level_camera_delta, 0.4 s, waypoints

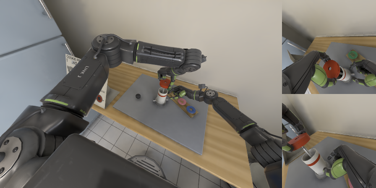R 200 496 414, -85 52 -7, -8 0 100, 18, tips 15 24 124, 15 70 126, 7 44 74, -10 40 66, -22 39 60. L 144 375 409, 0 100 0, 45 0 -89, 60, tips 15 -11 124, 24 -86 125, 6 -86 125, -10 -42 56, -22 -41 51. Base. Camera 586, 0 76 65, 100 0 0

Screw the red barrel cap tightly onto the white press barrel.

R499500501500500500503t500495501i501505501m499501506r500500499l500500500 L500500500500500500486t501475496i499513499m500512498r499500501l501500501 B500500500
